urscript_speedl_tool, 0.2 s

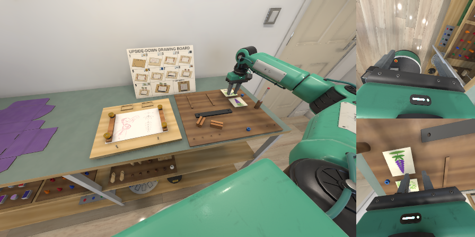R 327 405 616, 0 100 -1, -98 0 -21, 34. L -612 442 -182, 1 100 1, -21 0 98, 110. Base. Head -23 46. Camera 487, 0 72 70, 100 0 0

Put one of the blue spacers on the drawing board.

speedl(in_tool([-0.071, -0.218, 0.013, 0.00, 0.00, 0.00]), a=5) # right
rq_move(176) # right
speedl(in_tool([-0.002, 0.001, -0.001, 0.00, 0.00, 0.00]), a=5) # left
rq_move(0) # left
set_base([0.000, 0.000, 0.00])
set_head([0.00, 0.00])
